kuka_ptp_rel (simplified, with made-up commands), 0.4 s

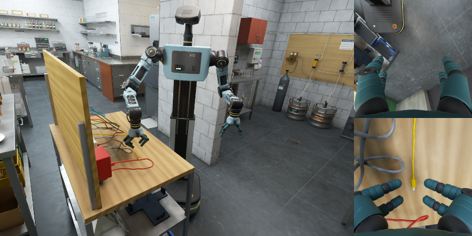R joints 26 32 -41 76 42 -81 -96, 474 -255 918, -1 1 -100, -50 86 2, 36, tips 19 -26 111, 19 26 110, -19 26 110, -19 -26 111. L joints -29 14 14 122 19 -95 -94, 272 339 952, 0 0 -100, 0 100 0, 112, tips 19 66 131, 19 -66 131, -19 -66 131, -19 66 131. Torso joints 928. Base. Camera 1453 27 1540, -92 -5 -39, -7 100 5

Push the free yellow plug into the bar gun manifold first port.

R: PTP_REL {A1 -1.05, A2 -1.39, A3 -1.28, A4 -4.66, A5 -1.24, A6 4.16, A7 -1.66}
R: GRIP(26.6)
R: SET_thumb({thumb_x 0.0, thumb_y 6.2, thumb_z -1.8})
R: SET_index({index_x 0.0, index_y -6.0, index_z -1.6})
R: SET_middle({middle_x 0.0, middle_y -5.5, middle_z -1.5})
R: SET_ring({ring_x 0.0, ring_y 4.5, ring_z -0.9})
